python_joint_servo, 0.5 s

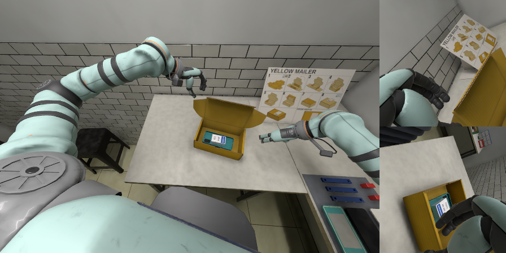R joints 37 59 -34 107 114 -80 -50, 445 -200 997, 35 3 -94, -27 96 -7, 32, tips 13 17 104, 18 62 105, 3 61 105. L joints 58 64 -40 122 88 -73 64, 465 120 1157, 7 -27 -96, -87 46 -19, 32, tips 13 -17 104, 18 -62 105, 3 -62 105. Torso joints 337. Base. Head 18 51. Camera 86 23 1459, 56 20 -80, 32 -95 -1
right.servo_j([0.652, 1.025, -0.600, 1.863, 1.987, -1.394, -0.874])
right.gripper.move(0.032)
right.move_thumb(0.013, 0.017, 0.104)
right.move_index(0.018, 0.062, 0.105)
right.move_middle(0.003, 0.061, 0.105)
left.servo_j([1.021, 1.117, -0.690, 2.128, 1.529, -1.268, 1.122])
left.gripper.move(0.032)
left.move_thumb(0.013, -0.017, 0.104)
left.move_index(0.018, -0.062, 0.105)
left.move_middle(0.003, -0.062, 0.105)
torso.move(0.337)
base.move(0.000, 0.000, 0.000)
head.move(0.321, 0.888)

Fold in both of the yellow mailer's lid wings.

right.servo_j([0.829, 0.834, -0.583, 1.280, 2.483, -1.846, -1.571])
right.gripper.move(0.033)
right.move_thumb(0.013, 0.016, 0.105)
right.move_middle(0.004, 0.061, 0.105)
left.servo_j([0.970, 1.090, -0.616, 1.836, 2.080, -1.379, 0.182])
left.move_middle(0.004, -0.061, 0.106)
torso.move(0.338)
head.move(0.320, 0.887)
